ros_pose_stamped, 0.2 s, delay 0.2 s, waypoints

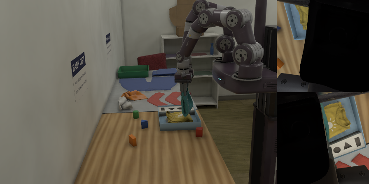R 283 -226 229, 2 5 -100, 96 -27 0, 7. L 310 -124 231, -1 -3 -100, -96 27 0, 7. Base. Camera 521 1456 734, 3 -96 -29, -100 -2 -5
right_pose: {position: {x: 0.2832, y: -0.2262, z: 0.2294}, orientation: {x: -0.797, y: -0.604, z: -0.020, w: 0.014}}
right_gripper: {position: 0.0066}
left_pose: {position: {x: 0.3095, y: -0.1240, z: 0.2308}, orientation: {x: 0.603, y: -0.798, z: 0.010, w: 0.012}}
left_gripper: {position: 0.0073}
base: {forward: 0.0000, left: 0.0000, turn_left: 0.000}

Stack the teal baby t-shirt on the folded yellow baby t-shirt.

right_pose: {position: {x: 0.2678, y: -0.2591, z: 0.2217}, orientation: {x: -0.743, y: -0.669, z: -0.016, w: 0.012}}
right_gripper: {position: 0.0072}
left_pose: {position: {x: 0.2759, y: -0.1520, z: 0.2239}, orientation: {x: 0.669, y: -0.743, z: 0.013, w: 0.011}}
left_gripper: {position: 0.0076}
